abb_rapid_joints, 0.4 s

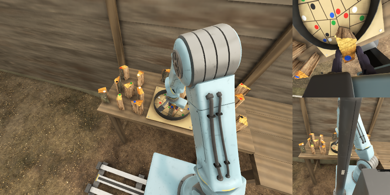R joints -45 31 -22 124 10 25 21, 452 180 136, 13 -4 -99, -29 -96 0, 33. Torso joints 532. Base. Camera 13 205 733, 59 17 -79, 27 -96 0
MoveAbsJ [-44.8,31.0,-22.4,124.1,10.4,25.0,21.0], vmax, fine, tool0;
g_MoveTo 32.9;
Set_torso [532.2];
Set_base [0.0,0.0,0.0];

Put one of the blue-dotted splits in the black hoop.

MoveAbsJ [-44.5,31.5,-21.9,124.5,11.0,24.1,21.0], vmax, fine, tool0;
g_MoveTo 1.0;
Set_base [0.0,-0.1,0.0];
